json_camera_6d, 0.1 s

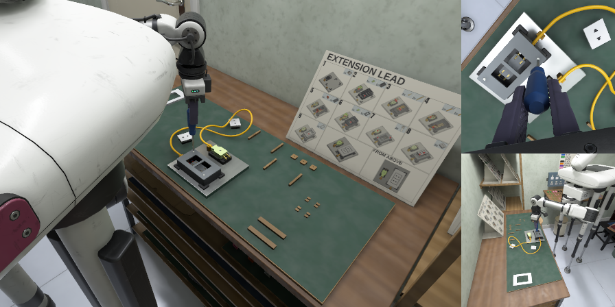R -100 -98 818, -6 76 65, -22 -64 74, 22. Base. Camera 636, 2 -76 -65
{"arm": {"position": [-0.100, -0.098, 0.818], "rotation": [-0.974, 0.098, -0.206, -0.220, -0.641, 0.736], "gripper": 0.022}, "base": [0.000, 0.000, 0.000]}

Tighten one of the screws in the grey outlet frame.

{"arm": {"position": [-0.100, -0.099, 0.819], "rotation": [-0.727, 0.406, -0.554, -0.684, -0.495, 0.536], "gripper": 0.013}, "base": [0.000, 0.000, 0.000]}
